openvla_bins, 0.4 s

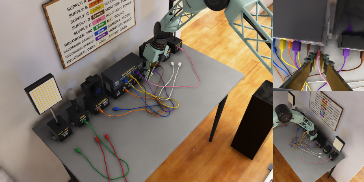R 60 -86 1583, -24 70 68, 68 -37 63, 12. Base. Camera 1168, -4 -67 -74

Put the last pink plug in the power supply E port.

126 127 129 128 128 128 0 128 128 128
